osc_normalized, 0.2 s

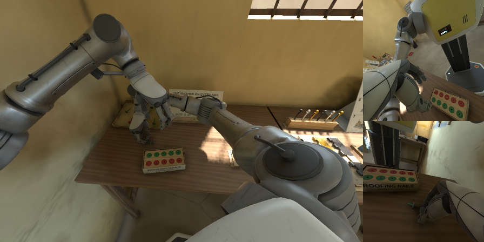R 585 -152 842, -26 -14 -96, -49 87 1, 0, tips 19 47 122, 19 60 123, 7 48 70, -11 46 62. L 444 -163 1081, 0 0 -100, 92 38 0, 55, tips 13 -15 134, 26 -86 135, 6 -86 135, -11 -43 72. Base. Head -34 43. Camera 125 -48 1387, 60 -41 -69, -57 -82 0

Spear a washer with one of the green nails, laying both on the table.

[0.002, 0.003, -0.013, 0.000, 0.000, 0.000, 0.99, 0.000, 0.000, 0.000, 0.000, 0.000, 0.000, 0.000, 0.000, 0.000, 0.000, 0.000, 0.000, -0.001, -0.003, 0.000, 0.000, 0.000, 0.000, -0.06, 0.000, 0.000, 0.000, 0.000, 0.000, 0.000, 0.000, 0.000, 0.000, 0.000, 0.000, 0.000, 0.000, 0.000, 0.000, 0.000, 0.000]
